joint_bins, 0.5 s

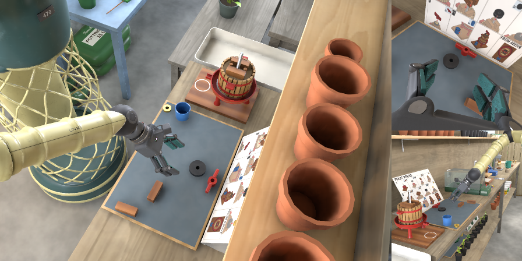R joints 103 40 50 121 -148 -45 -91, 724 -89 104, 59 25 -77, 38 -92 0, 86. Torso joints 776. Base. Camera 962 -488 1010, -22 49 -84, 86 51 8

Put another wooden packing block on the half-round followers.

120 151 125 132 117 102 155 196 127 128 128 128
